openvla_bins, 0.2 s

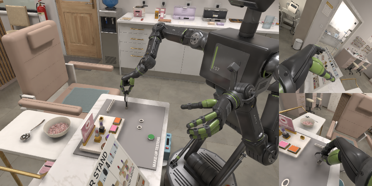R -80 -6 1099, -15 96 24, -97 -18 14, 3, tips 15 36 124, 24 55 126, 7 54 126, -10 40 60, -21 39 55. L 143 69 546, -96 21 16, 7 -41 91, 96, tips 15 12 123, 21 -106 124, 4 -106 125, -13 -107 122, -28 -104 102. Base. Camera 738, 2 -83 -56

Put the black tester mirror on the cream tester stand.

128 126 127 128 128 128 0 128 128 128 128 128 128 128 128 128 128 128 127 128 128 127 128 128 128 128 128 128 255 128 128 128 128 128 128 128 128 128 128 128 128 128 128 128 128 128 128
